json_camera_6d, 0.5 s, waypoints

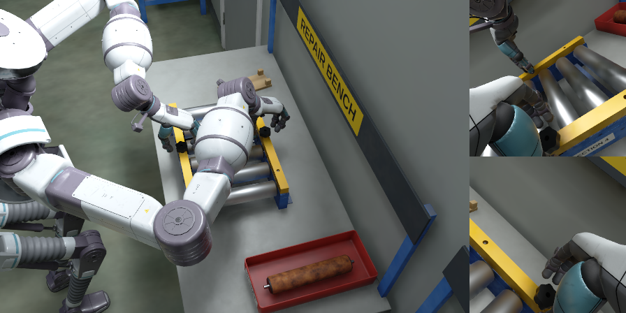R 99 -88 1483, 1 64 77, 88 -37 30, 57, tips 21 19 153, 34 96 155, 9 97 154. L -167 -36 1443, 1 65 76, -98 17 -13, 56, tips 22 -20 153, 33 -96 155, 9 -96 154. Base. Camera 1224, -1 -64 -77
{"right": {"position": [0.099, -0.088, 1.483], "rotation": [-0.474, -0.675, 0.565, 0.881, -0.368, 0.298], "gripper": 0.057, "thumb": [0.021, 0.019, 0.153], "index": [0.034, 0.096, 0.155], "middle": [0.009, 0.097, 0.154]}, "left": {"position": [-0.167, -0.036, 1.443], "rotation": [0.220, 0.744, -0.631, -0.975, 0.175, -0.134], "gripper": 0.056, "thumb": [0.022, -0.020, 0.153], "index": [0.033, -0.096, 0.155], "middle": [0.009, -0.096, 0.154]}, "base": [0.000, 0.000, 0.000]}

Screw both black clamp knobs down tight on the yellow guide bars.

{"right": {"position": [0.100, -0.088, 1.483], "rotation": [-0.890, -0.347, 0.297, 0.457, -0.692, 0.559], "gripper": 0.048, "thumb": [0.021, 0.024, 0.153], "index": [0.034, 0.091, 0.155], "middle": [0.009, 0.092, 0.154]}, "left": {"position": [-0.167, -0.036, 1.445], "rotation": [0.676, 0.565, -0.473, -0.737, 0.525, -0.425], "gripper": 0.047, "thumb": [0.021, -0.026, 0.153], "index": [0.033, -0.092, 0.155], "middle": [0.009, -0.092, 0.154]}, "base": [0.000, 0.000, 0.000]}
